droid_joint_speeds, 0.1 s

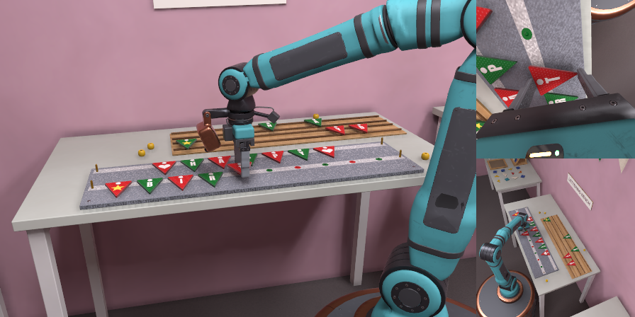R joints -38 -12 123 0 68 -39, 418 278 47, 0 0 -100, -97 22 0, 82. Camera -554 694 499, 86 -36 -38, -39 -92 -3

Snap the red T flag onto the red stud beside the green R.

[0.00, 0.03, 0.09, 0.00, -0.12, 0.00, 0.35]
